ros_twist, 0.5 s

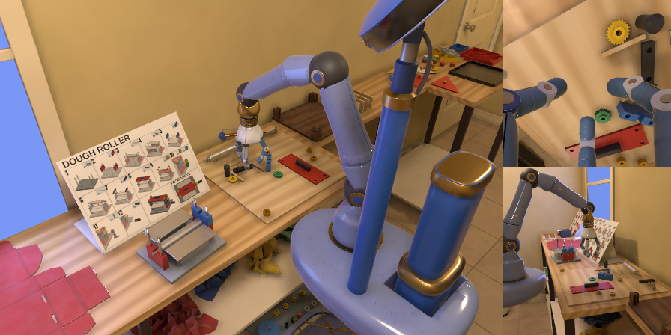R 481 50 119, 0 -2 -100, 55 -83 2, 47, tips 0 -31 147, 27 16 146, -27 16 147. Base. Camera -395 796 909, 62 -53 -58, -66 -75 -1

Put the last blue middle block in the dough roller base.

twist: {linear: {x: 0.047, y: -0.151, z: -0.051}, angular: {x: 0.04, y: -0.02, z: -1.49}}
gripper: {position: 0.046}
thumb: {thumb_x: 0.000, thumb_y: 0.000, thumb_z: 0.000}
index: {index_x: 0.000, index_y: 0.000, index_z: 0.000}
middle: {middle_x: 0.000, middle_y: 0.000, middle_z: 0.000}
cmd_vel: {linear: {x: 0.000, y: 0.000}, angular: {z: 0.000}}
